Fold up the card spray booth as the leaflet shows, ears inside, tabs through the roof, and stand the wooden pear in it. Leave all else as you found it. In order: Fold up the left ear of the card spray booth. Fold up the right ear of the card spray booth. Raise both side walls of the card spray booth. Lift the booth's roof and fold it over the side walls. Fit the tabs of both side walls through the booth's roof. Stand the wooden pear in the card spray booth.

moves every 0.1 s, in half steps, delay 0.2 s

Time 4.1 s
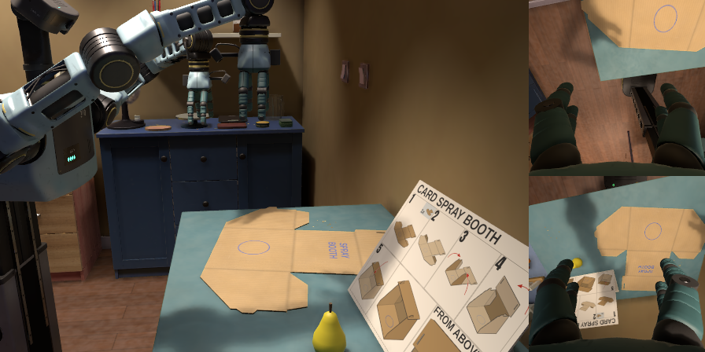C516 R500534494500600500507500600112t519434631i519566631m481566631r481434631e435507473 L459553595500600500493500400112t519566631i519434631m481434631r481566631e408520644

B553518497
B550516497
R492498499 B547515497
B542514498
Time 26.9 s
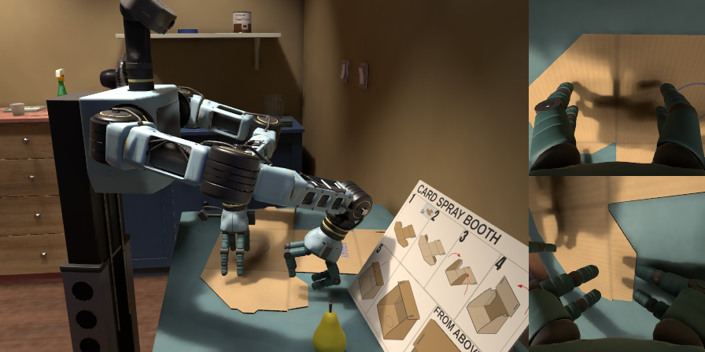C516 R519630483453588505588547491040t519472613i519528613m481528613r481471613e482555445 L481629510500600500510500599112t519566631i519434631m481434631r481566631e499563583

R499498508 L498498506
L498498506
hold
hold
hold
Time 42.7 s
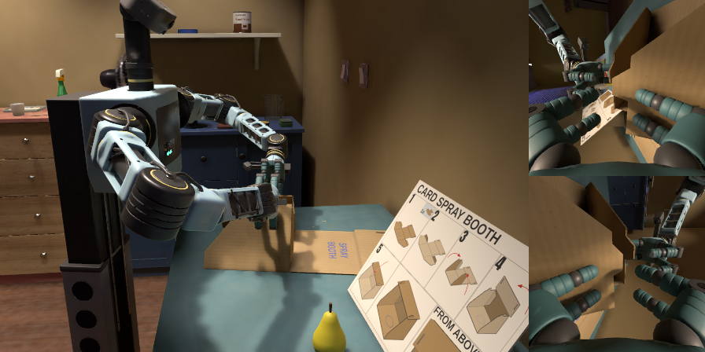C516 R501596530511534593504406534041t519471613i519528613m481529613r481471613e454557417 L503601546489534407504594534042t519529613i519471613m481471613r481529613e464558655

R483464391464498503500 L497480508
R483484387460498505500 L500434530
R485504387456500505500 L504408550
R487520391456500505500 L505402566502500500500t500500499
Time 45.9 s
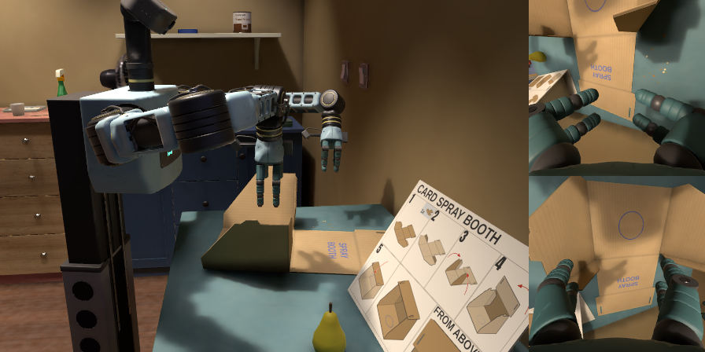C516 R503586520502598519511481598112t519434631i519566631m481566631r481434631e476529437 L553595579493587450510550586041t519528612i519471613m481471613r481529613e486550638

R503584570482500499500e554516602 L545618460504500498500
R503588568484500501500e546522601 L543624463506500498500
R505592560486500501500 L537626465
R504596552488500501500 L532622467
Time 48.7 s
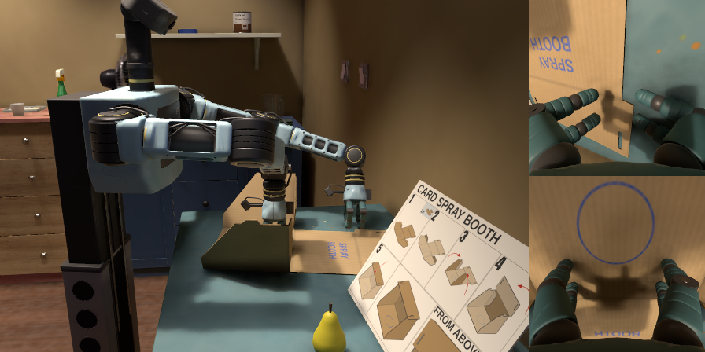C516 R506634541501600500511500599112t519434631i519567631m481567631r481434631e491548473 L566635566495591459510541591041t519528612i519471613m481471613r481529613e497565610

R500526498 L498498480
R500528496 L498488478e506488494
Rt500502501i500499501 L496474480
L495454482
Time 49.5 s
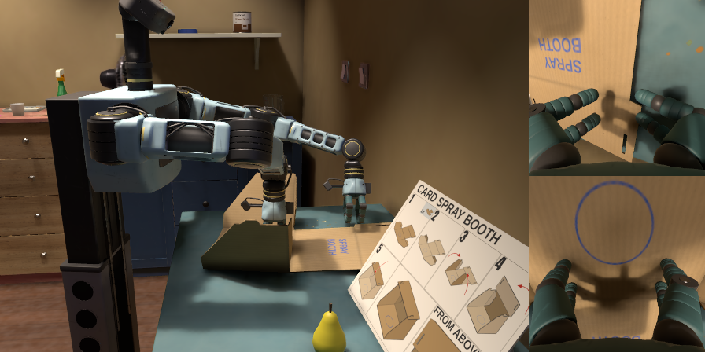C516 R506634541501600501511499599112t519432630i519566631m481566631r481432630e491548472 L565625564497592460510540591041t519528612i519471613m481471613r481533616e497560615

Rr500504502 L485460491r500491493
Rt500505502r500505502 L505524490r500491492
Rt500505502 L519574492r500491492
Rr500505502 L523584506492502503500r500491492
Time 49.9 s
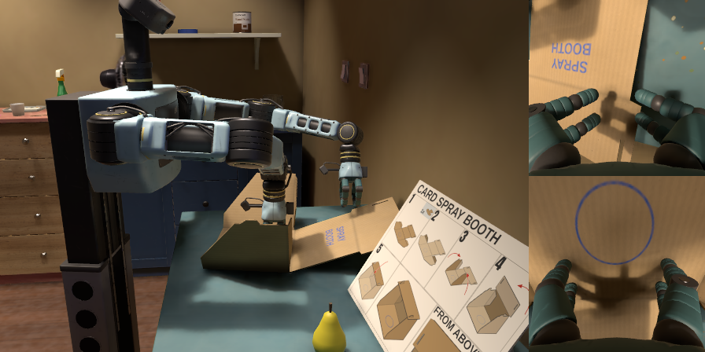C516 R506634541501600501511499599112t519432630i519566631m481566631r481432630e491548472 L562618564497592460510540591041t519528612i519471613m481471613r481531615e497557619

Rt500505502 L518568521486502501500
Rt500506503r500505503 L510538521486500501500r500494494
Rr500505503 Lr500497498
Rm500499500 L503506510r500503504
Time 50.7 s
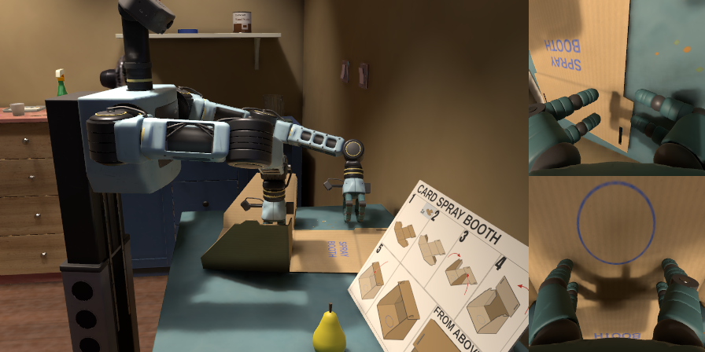C516 R506634541501600499511500599112t519434631i519567630m481567630r481434631e491548473 L566630567495589454509547588041t519528612i519471613m481471613r481527612e497564613

Rr500505501
L504502502
Ri500495502
hold
Rm500497502
Ri500495503 L500500500
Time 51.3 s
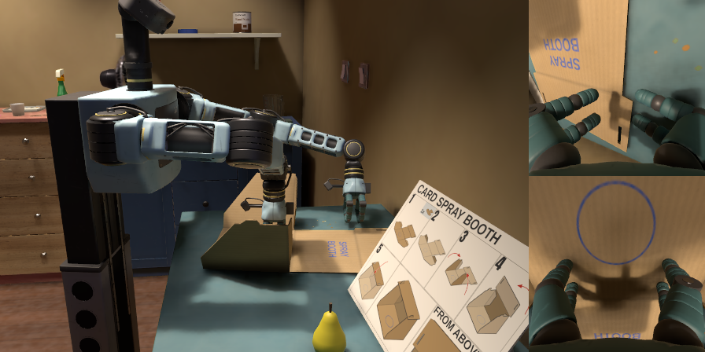C516 R506634541501600500511500599112t519434631i519567630m481567631r481434631e491548473 L566630568495589454509546588041t519528612i519471613m481471613r481528613e497564613

Ri500494503r500505502
hold
Rt499505503m500496502 L502510500506502500500
L504526498518502499500
Ri500494503 L504536494528502498500
Rt500506502 L503534490532502496500
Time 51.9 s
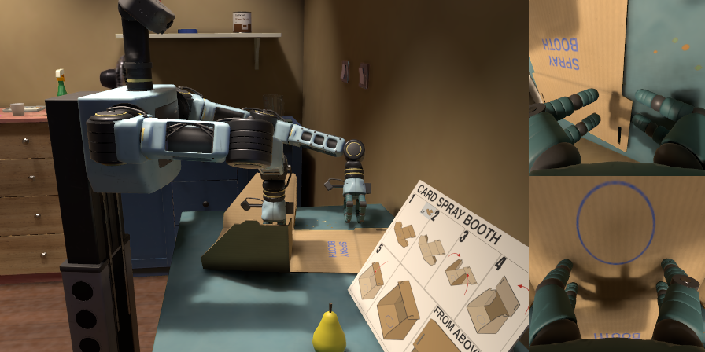C516 R506634541501600500511500599112t518433631i519567631m481567631r481434631e491548473 L566631568495590457510544589041t519528612i519471613m481471613r481528613e497564611

Rr500506503 L501524486528500496500
Ri500494502m500496501 L501512482
Rt500506502 L499504482506500500500
Ri500493502 L499498484494500500500
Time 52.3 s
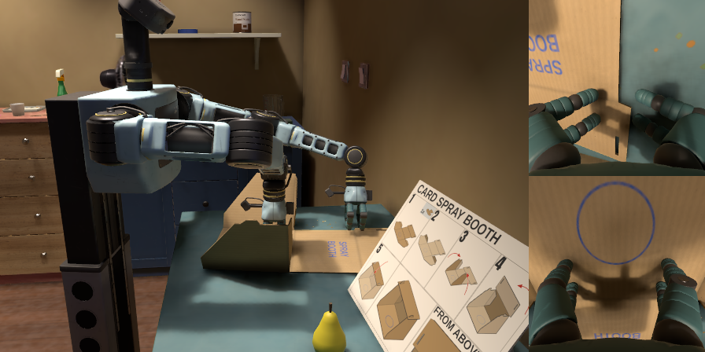C516 R506634541501600500511500599112t518434631i519567631m481567631r481434631e491548473 L566636566497596471511529595041t519528612i519471613m481471613r481528613e499564606

L499490486482500503500e498498504
L497476488468502504500e497500516
L495456490458502505500e491498535
Rt500507502 L490434495452502506500
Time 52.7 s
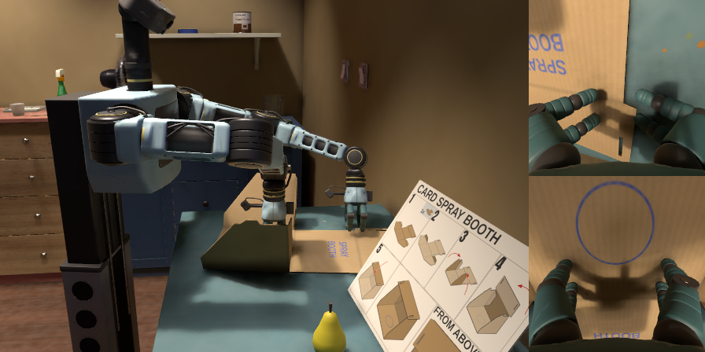C516 R506634541501600500511500599112t519433631i519566631m481566631r481433631e491548472 L566635565496593465510536593041t519528612i519471613m481471613r481531614e498564607

L482412497450502506500r500497498
Rr500508502 L472392500452502506500r500496497
Rt500508503 L458382501454502502500
L442380501459502495500r500495496e448486610
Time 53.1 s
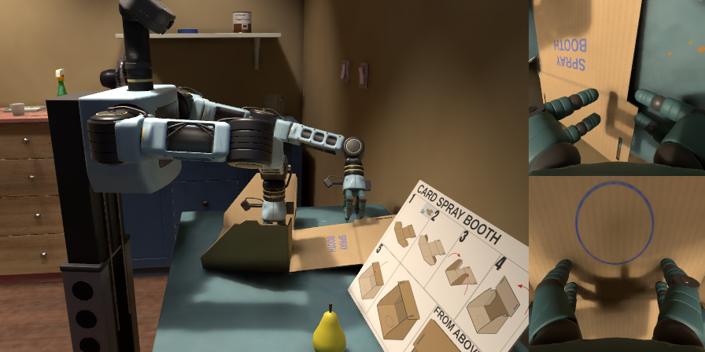C516 R506634541501600500511499599112t519433630i519566631m481566631r481433631e491548472 L564622565494581442509558581041t519528612i519471613m481471613r481531615e496563618

Rr500508503 L428386502465504489500e433480616
Rr500509503 L414392503474504480500e423478614
L400404504482504475500e410476609
Rt500509503 L388414505488504471500e398472604
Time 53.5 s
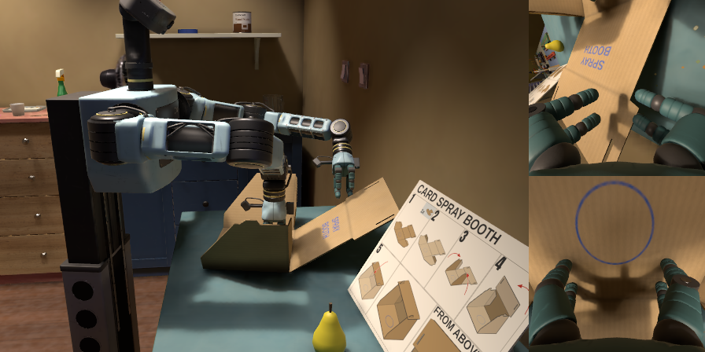C516 R506634541501600501511499599112t519433630i519566631m481566631r481433630e491548472 L555603567498569428513572568041t519528612i519471613m481471613r481528612e486560637

Rt499509504r500509504 L380430505492504469500e393464593
Rm500497501 L376444506494504468500e386466581
L376458506496504472500e387462567
Rt500509503i500494503 L382470505496504476500
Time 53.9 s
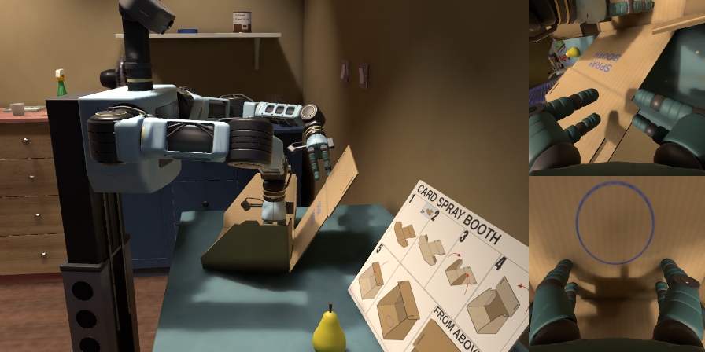C516 R506634541501600500511500599112t518433631i519566631m481566631r481433631e491548472 L537591569510565425526571565041t519528612i519471613m481471613r481528612e468554653

Rr500509503 L404482501497504484500r500499499
Rt500509503 L440490497497504490500
Ri500493503m500497502r500509503 L495500490500504502500
Rr500509503 L557508486503502514500r500499500
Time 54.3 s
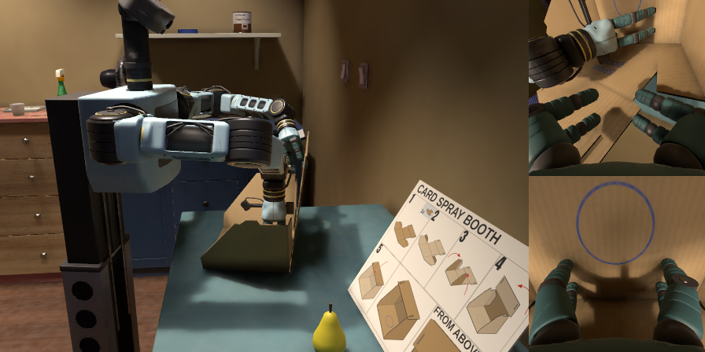C516 R506634541501600500511500599112t518434631i519567631m481566631r481434631e491548472 L521587571517562424535569564041t519528612i519471613m481471613r481528612e453549661

L603520478508502523500
L628534474510500531500
L632552474515498533500e635538411
L628570472518498531500e628528398
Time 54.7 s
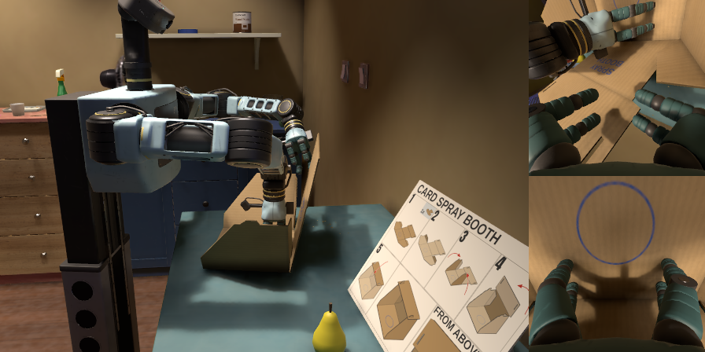C516 R506634541501600500511500599112t518434631i519567631m481567631r481434631e491548472 L533589569510566426528570566041t519528612i519471613m481471613r481528612e466554655

L616584473522498528500
Ri500492502m500496501 L600592476524498524500r500500501
L579586484526498520500
L556572498525498516500r500500501
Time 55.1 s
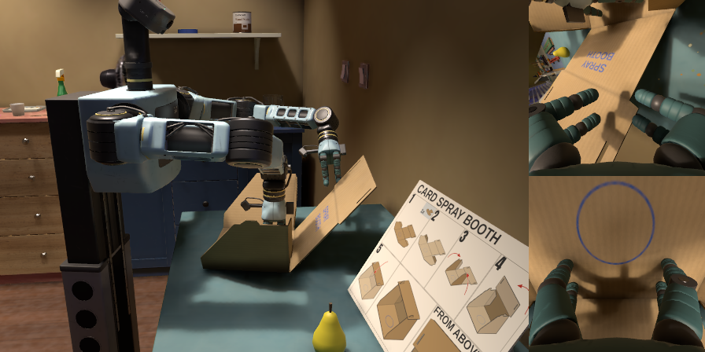C516 R506634541501600500511500599112t519434631i519567631m481566631r481434631e491548472 L553602567499574433515566573041t519528612i519471613m481471613r481528612e486559637

L535548511523498510500
Ri500492503 L520528525520498504500
Rt500509502 L508496527520500500500
L498460524522500498500
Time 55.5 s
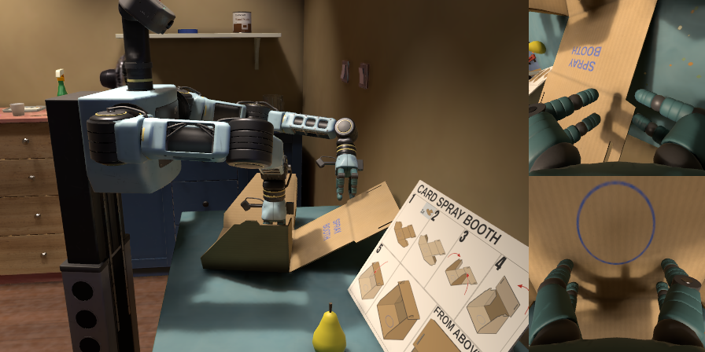C516 R506634541501600499511500599112t519434631i519567630m481567631r481434631e491548473 L560611568493582443510557581041t519528612i519471613m481471613r481528613e493560626

Rm500495502r500509502 L493446515520500496500r500501500
Rt500508503i500491504 L495458508
Ri500490504
Rm500494503r500508503
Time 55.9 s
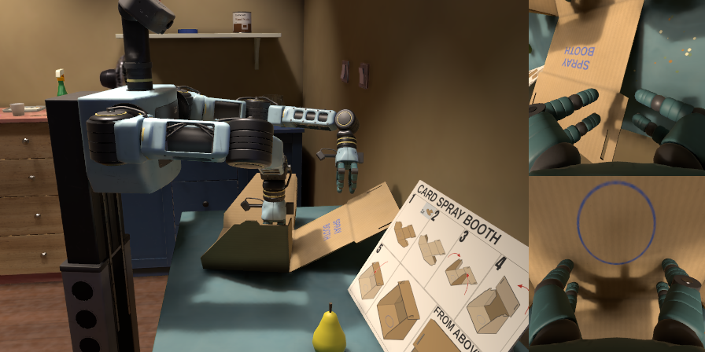C516 R506634541501600500511500599112t519435631i519567630m481567630r481435631e491548473 L559605571495588452511548587041t519528612i519471613m481471613r481528613e493555628

hold
hold
Rt500499500i500499500m500499500r500499500
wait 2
Rt500501501r500501501
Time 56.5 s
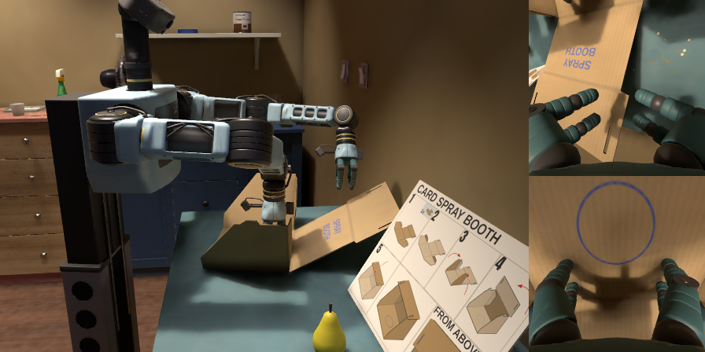C516 R506634541501600500511500599112t519433631i519567631m481567631r481433631e491548473 L559604571495588453511548587041t519528612i519471613m481471613r481529613e493555628

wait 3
Rt500502501i500500501r500502501
Rt500503501r500503501
R498520496t500508501i500492501m500493501r500508501 L498498498502500500500t500508507i500491507m500491507r500509507
R498492496t500514500i500487500m500487500r500514500 L486484499t500516516i500484517m500484517r500516517
R500458494500502500500 L472466500504500500500t500518517m500486516r500514516e490476525
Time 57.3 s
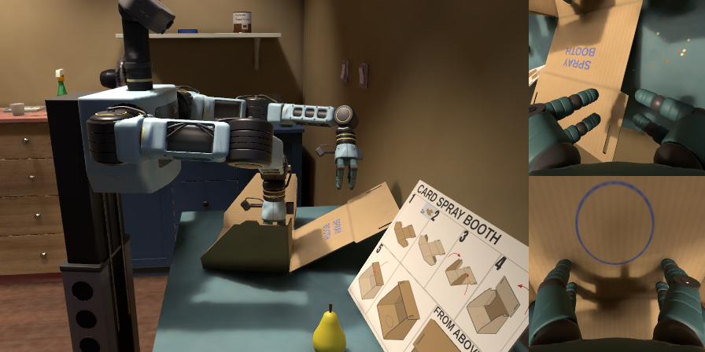C516 R506634541501600500511500599112t519433631i519567631m481566631r481433631e491548473 L559604571495588453511548587041t519529613i519471613m481471613r481529613e493555628

R507428483504514500500t500514501i500485501m500485501r500514501 L460452501506500500500i500488511m500489511r500511511e483470533
R512410471510528497500t500511500i500487500m500487500r500513500 L450448500506500500500m500494504r500506504e484470531
R517408461514536495500t500515501i500478501m500478501r500522501 L446450496508500499500e480478530
R523412456516542495500t500504500i500495500m500496500r500504500 L447456490508500499500
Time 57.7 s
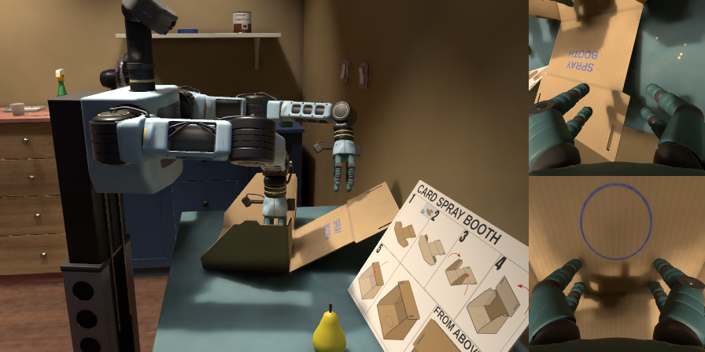C516 R507627540501600501515499599090t519448631i519553631m481553631r481447631e491543468 L556599572495589455511545588078t519548631i519454630m481455630r481545630e490551634

R533418457516544495500t500509500i500487500m500487500r500512500 L449464486508500499500
R541426459512544495500t500497499i500504499m500505499r500496499e480462445 L448470482508500499500r500500501
R553436460508546493500i500504500m500504500 L446476478510500499500
R563444461502546494500t500496500 L442480474512500497500
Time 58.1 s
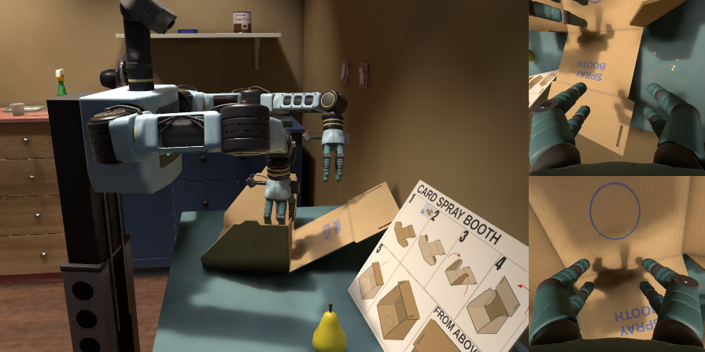C516 R511613533505599509538490592065t519459631i519540631m481540631r481460632e488537456 L547592571496591459511541591080t519548631i519452631m481452631r481548631e487548638

R571452462498546494500 L441486468512500497500
R579456464495546492500r500498500 L439490463512500497500
R581460464493546492500 L439494461512500497500
R583460463493546492500 L437500459514500495500
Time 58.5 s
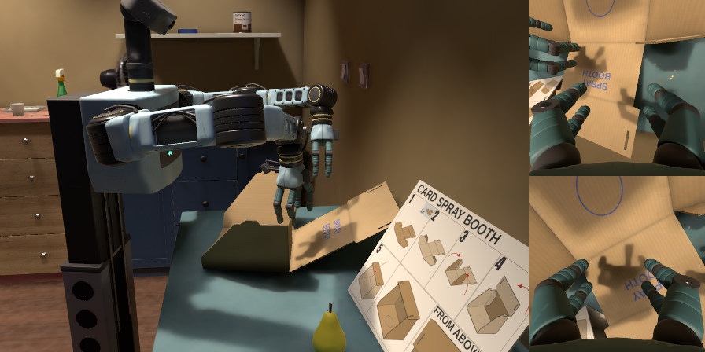C516 R522603527510599508560487579074t519455631i519545631m481545631r481455631e486532454 L538589567498594465511535593080t519548631i519452631m481452631r481548631e485546640

R581462464495546492500e506484526 L428522457515500493500
R582462466495546492500 L420546454519500490500
R580470468497546492500 L412566451521500488500
R576478472501546490500 L408574451521500488500e522506472
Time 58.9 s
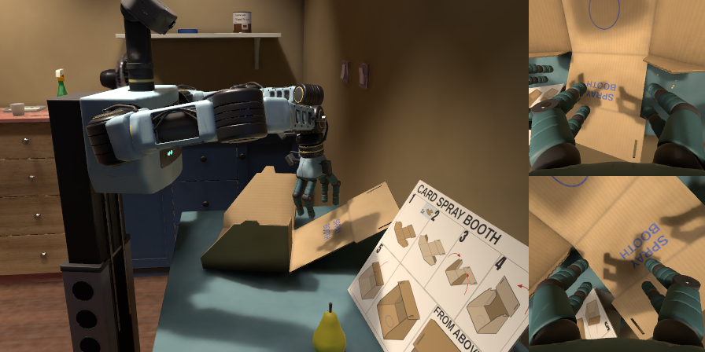C516 R536597521515599502578487561074t519455631i519545631m481545631r481455631e487530457 L528591560502596473512527596080t519548631i519452631m481452631r481548631e486546639

R574488476505546490500 L408576451519498486500e525510464
R573494478507546487500 L408576453519498484500
R571498480509546487500 L407576459516498479500
R571500482509544487500 L405576467514498473500
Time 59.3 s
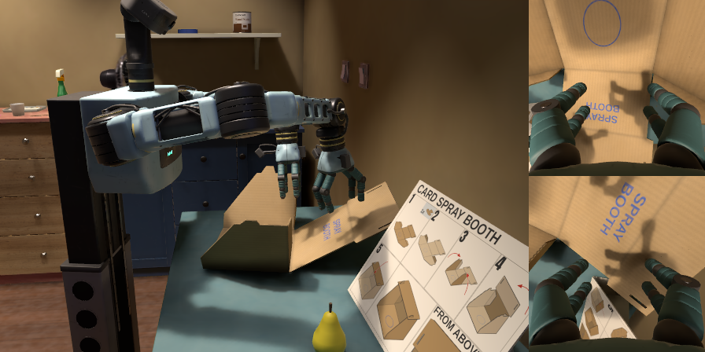C516 R550593517519598498591483538074t519455631i519545631m481545631r481455631e488531462 L514603553509598485512514598080t519548631i519452631m481452631r481548631e490547634

R571502482511544485500 L404576475509498467500
R569502483511544485500e511514537 L404578481507498463500
R569502483511544485500 L402576484505498459500
R567502485509542487500 L409572485503498460500
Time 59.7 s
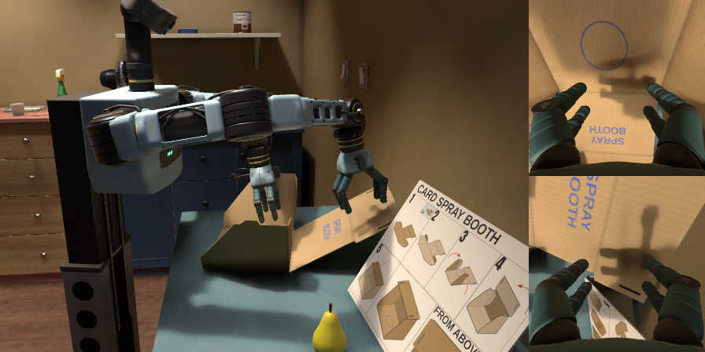C516 R562593513525597497596476513074t519455631i519545631m481545631r481455631e490533466 L499616548525597494513503599080t519548631i519452631m481452631r481548631e495553625

R547502490507530491500 L433560487500498470500
L461546493
R506500500502506496500 L484538497
L494532500
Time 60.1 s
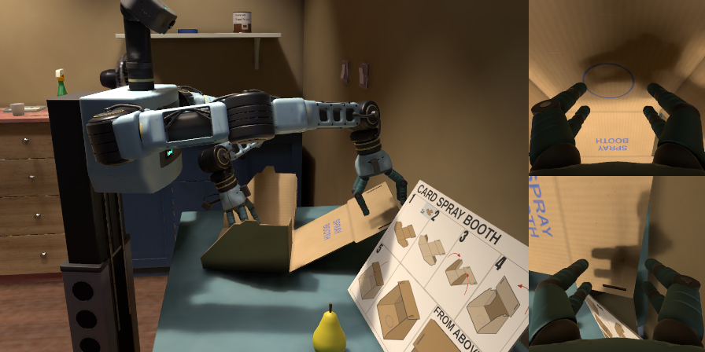C516 R572594511529596496595471491074t519455631i519545631m481545631r481455631e491536473 L486627546544590496512499599080t519548631i519452631m481452631r481548631e497563613

L498522500
hold
R498500498
hold
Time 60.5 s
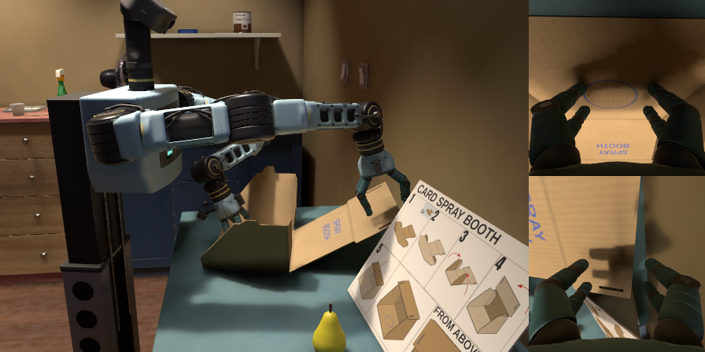C516 R573594511530595496595469489074t519455631i519545631m481545631r481455631e491536473 L485631546545589495511500599080t518548631i519452631m481452631r481548631e497565613

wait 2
Lt501499501
hold
R498498500 Li500499501
Lt501498500
hold
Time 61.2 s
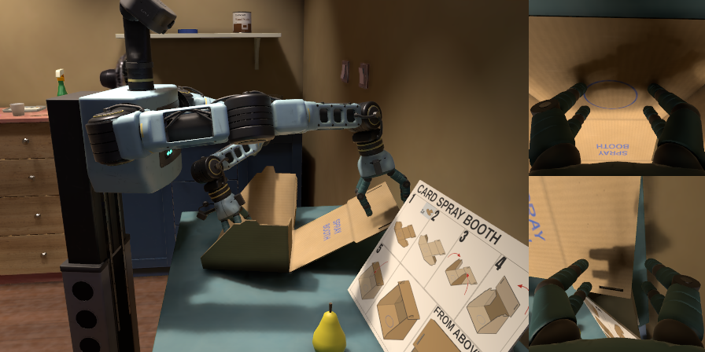C516 R573594511531595496595469489074t519455631i519545631m481545631r481455631e491536473 L485631546545589495511500599080t518549631i519453631m481452631r481548631e497565613

hold
hold
hold
R500518496t500505500i500496500m500496500r500505500
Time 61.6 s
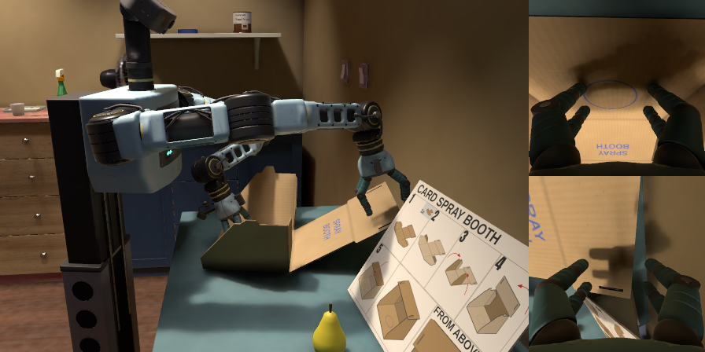C516 R573594511531595496595469489074t519455631i519545631m481545631r481455631e491536473 L485631546545589495511500599080t518548631i519452631m481452631r481548631e497565613

R502536494
R504544494i500496500m500496500r500505500
R502538496t500505500i500496500m500496500r500505500
R498524498t500505500i500496500m500496500r500505500
R490506499t500505500i500495500m500496500r500505500 Lt501498501
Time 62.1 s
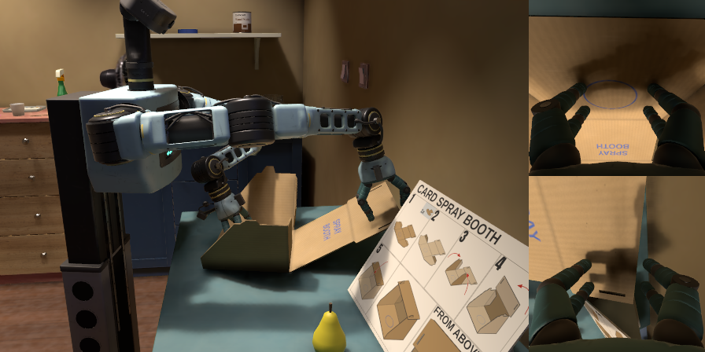C516 R573599511530595496595469489066t519459631i519542631m481542631r481459631e491539473 L485631546545589495511500599080t518548631i519452631m481452631r481548631e497565613

R482482499500500500500t500505500i500495500m500496500r500505500
R474462500t500505500i500500499m500500499r500505500
R466448503500500502500t500505500r500505500
R462444503t500505500r500505500e490458475
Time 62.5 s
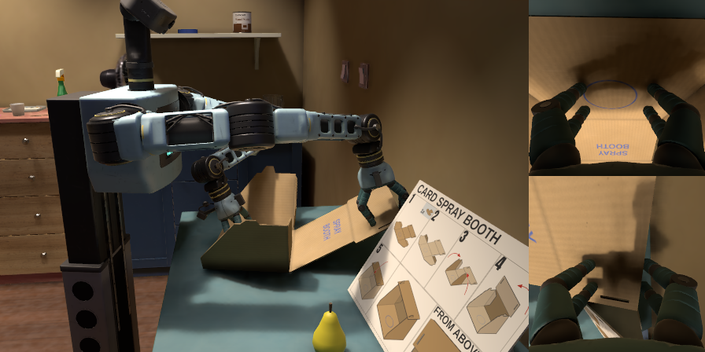C516 R572599511531595496594469489057t519466631i519539631m481539631r481465631e491538471 L485631546545589495511500599080t518548631i519452631m481452631r481548631e497565613

R460444503t500505500r500505500
R458446503500500502500t500505500i500500501r500505500
R456448503500500504500t500505500m500500501r500505500
R454450504t500505500r500505500
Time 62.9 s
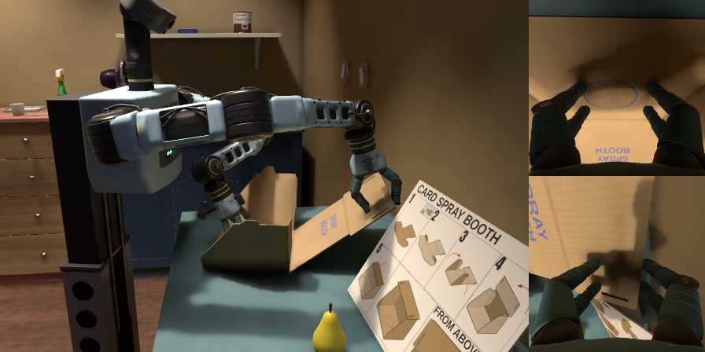C516 R566591511530595496595470489052t519472631i519540630m481540631r481470631e489531466 L485631546545589495511500599080t518548631i519452631m481452631r481548631e497565613

R452452504t500506500r500505500
R450454504t500506500r500505500
R448456506500500502500t500506500i500500499r500505500 Lt502498500
R446458506500500504500t500506500m500500499r500505500
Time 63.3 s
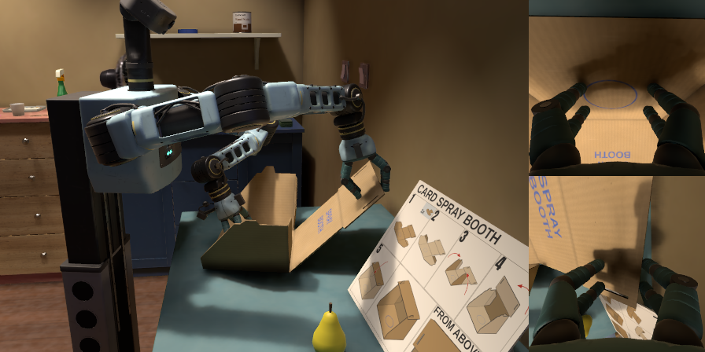C516 R559582512529596496595471489046t519478631i519540631m481540631r481476631e487525461 L485631546545589495511500599080t518548631i519452631m481452631r481548631e497565613

R446462504t500506500r500505500
R444464504t500506500r500505500e482472479
R442464505t500506500r500505500
R440466507500500502500t500506500r500505500
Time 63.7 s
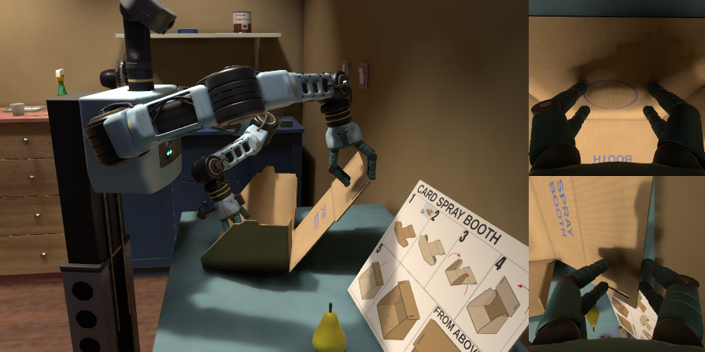C516 R550576513528596496595472489039t519486631i519541631m481540631r481481631e484521457 L485631546545589495512500599080t519548631i519452631m481452631r481548631e497565613

R440468507500500504500t500506500i500500501r500505500 Lt501497500
R440470507t500506500m500500501r500505500 Li500500501
R438474505r500505500
R440476505r500505500
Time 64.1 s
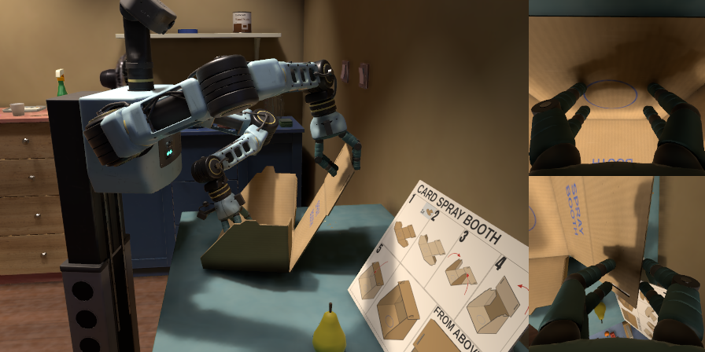C516 R541570514527596497596473489032t519493631i519541631m481541631r481487631e481517454 L485631546545589495512500599080t519548631i519452631m481452631r481548631e497565613

R456484503500500502500i500500499r500505500
Ri500501500m500501500r500505500 Lt500498501
Rt500506497i500490499m500490499r500508496 Lt500498501
Rt500518489i500468494m500468494r500525484
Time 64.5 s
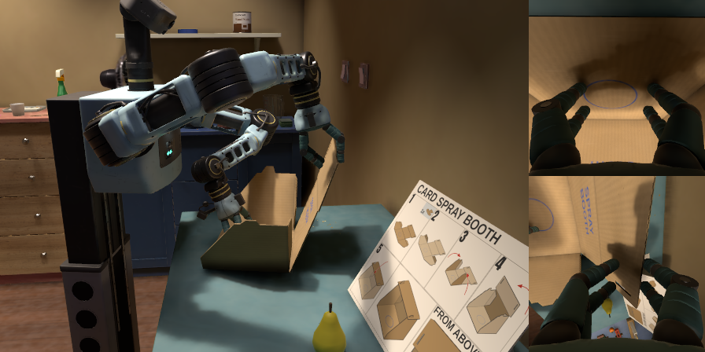C516 R532567515527596497596473489030t519496631i519542631m481542631r481492631e479515451 L485631546545589494512500599079t519547631i519452631m481452631r481548631e497565613

R498500500t500527480i500451483m500451482r500536469
Rt500523481i500455479m500455479r500532469
Rt500516487i500467484m500467483r500521480
hold
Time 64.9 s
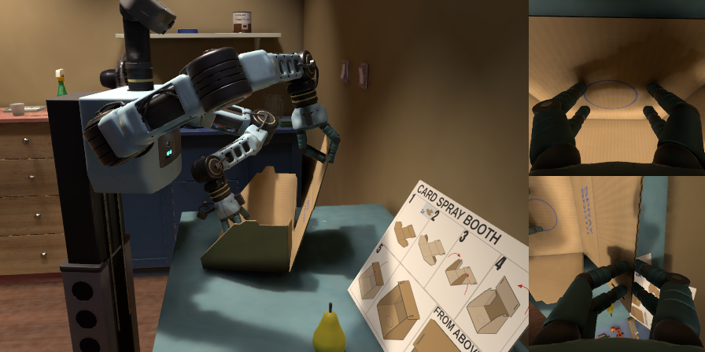C516 R532567515526597497596474489000t519509624i519522629m481522629r481510622e479515451 L485631546545589495511500599079t519548631i519452631m481452631r481548631e497565613

R500498500m500468484
Rr500521481
hold
Li500499500
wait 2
Re498492502
L500512500
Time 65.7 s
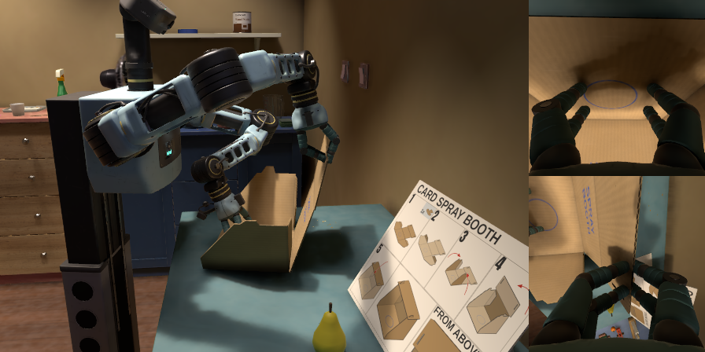C516 R532567515525597497596475489000t519509624i519521629m481521629r481509622e479515451 L485631546545589495511500599079t519548631i519452631m481452631r481548631e497565613

Re500488502 Le500496496
R498500500e502488500 Le498492496
Re504484500 Lt501499501e498488496
Re506480498 Le496486494
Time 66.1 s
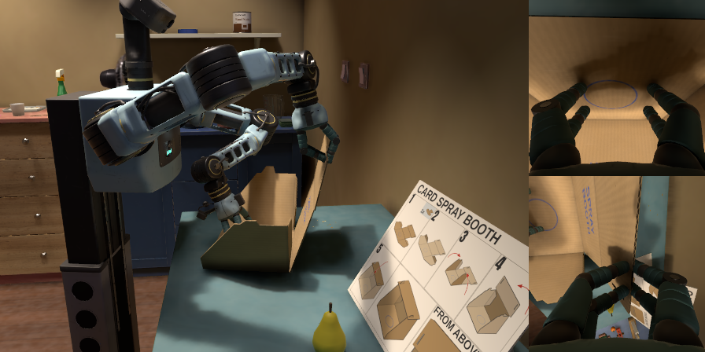C516 R532567515525597497596474489000t519509624i519521629m481521629r481509622e479514451 L485631546545589495511500599079t519548631i519452631m481452631r481548631e497564613

Re506478498 Le496482494
Re508474497 L500514502e494480494
Re508470497 Li500498500e492478495
Re508468499 Lt500498500e492476495
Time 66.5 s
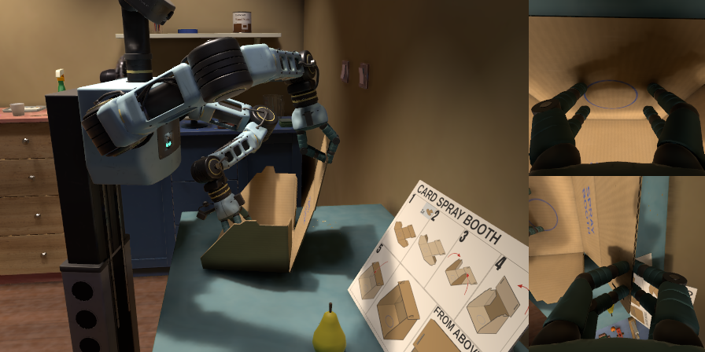C516 R532567515525597497596474489000t519509624i519521629m481521629r481509622e480510451 L485631545545589495511500599079t519548632i519453631m481452631r481548631e496561612

Re508468499 Le491476493
Re508468499 Li500498501e491476493
Rr500520482e508468501 Le489476493
Re510468501 Le489476491
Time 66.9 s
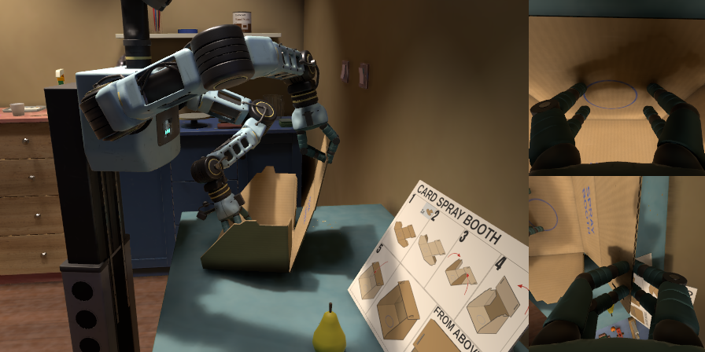C516 R532567515525597497596474489000t519509624i519521629m481521629r481509622e481505451 L485631545545589495511500599079t518548631i519452631m481452631r481548631e495556611

Re510468501 Le489474489
Re510468503 Le489474487
Re510468503 Le489474487
Re508468505 L500512502e487474487
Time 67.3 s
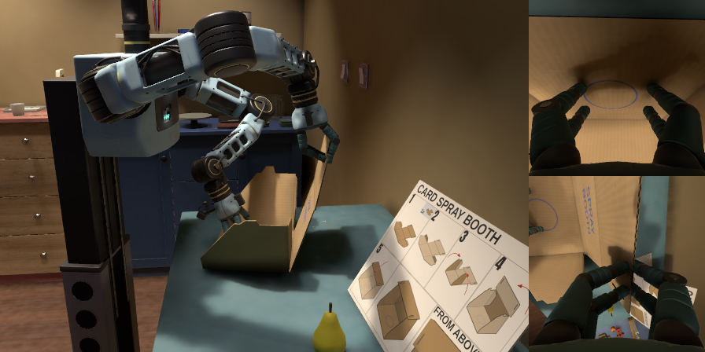C516 R532567515525597497596474489000t519509624i519521629m481521629r481509622e482499451 L485631545545589495511500599079t518548631i519453631m481452631r481548631e493551610

Re508468505 Le487474485
Re508470505 Li500498501e487478487
Re506476506 Le489482489
Re506482504 Le491486489
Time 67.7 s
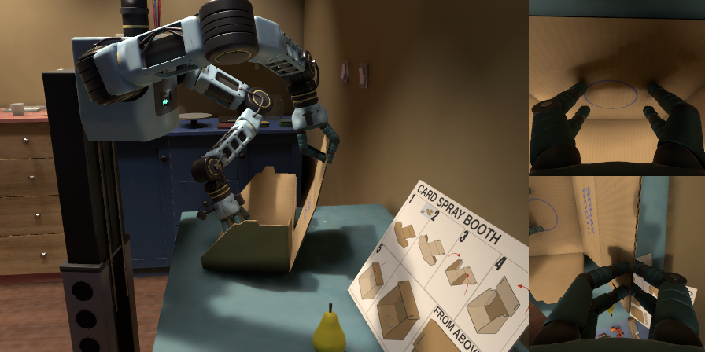C516 R532567515525597497596474489000t519509624i519521629m481521629r481509622e484494452 L485631545545589495511500599079t518548631i519452631m481452631r481548631e492546608

R500498500 Lt501499500i500497500
Re504490502 L500510502e493494492
hold
hold
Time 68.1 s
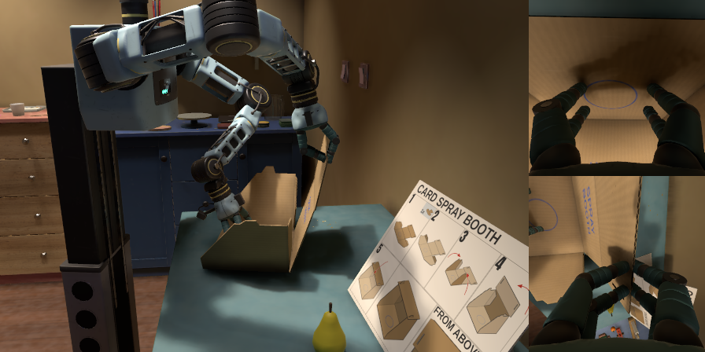C516 R532567515525597497596474489000t519509624i519521629m481521629r481509622e485491452 L485631546545589495511500599079t518547631i519452631m481452631r481548631e491544607

hold
hold
Ri500468483m500468483r500519483 Lt501500501
R500498500 L502510500 B499500500
R504498500 L506510500 B497500500
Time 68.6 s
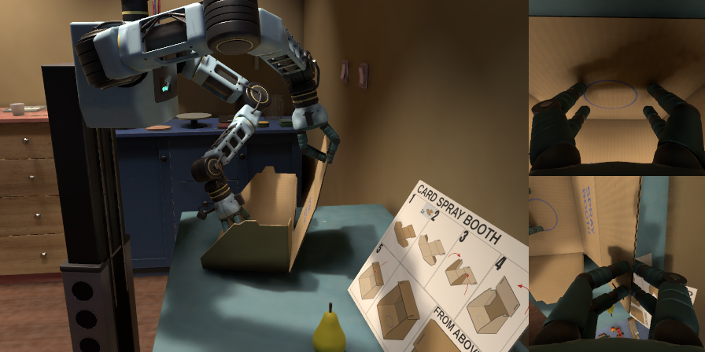C516 R532567515525597497596474489000t519509624i519521629m481521629r481509622e485491452 L485631546545589495511500599079t519547631i519452631m481452631r481548631e490543607

R508498501 L512512501 B495500500
R512498501 L516512501 B493500500
R518498499 L520512500 B491500500
R524498498 L524512500 B490500500
